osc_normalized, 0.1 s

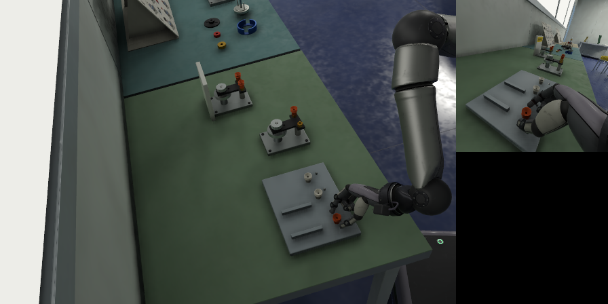R 452 130 32, 58 28 -77, 44 -90 0, 16, tips 13 20 104, 13 59 106, 5 36 62, -8 34 55. Base. Camera 516 628 817, 19 -65 -74, -98 -12 -15

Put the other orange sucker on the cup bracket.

[0.000, 0.000, 0.000, 0.000, 0.000, 0.000, 0.76, 0.000, 0.013, 0.000, 0.000, -0.015, 0.000, 0.000, 0.000, 0.000, 0.000, 0.000, 0.000, 0.000, 0.000, 0.000]
